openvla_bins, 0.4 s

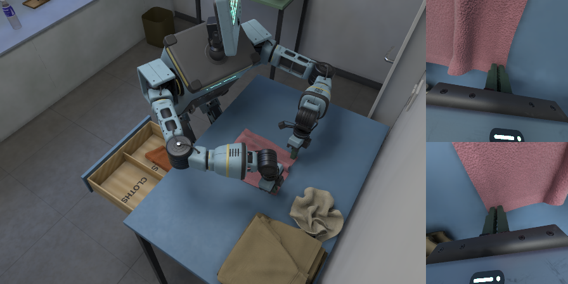R 243 185 1319, 26 56 79, 53 -76 37, 4. L 346 58 1421, -7 74 67, 64 -48 60, 4. Base. Camera 1962, -3 -63 -77

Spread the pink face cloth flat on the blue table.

124 133 124 128 128 128 17 134 122 132 128 128 128 16 128 128 128
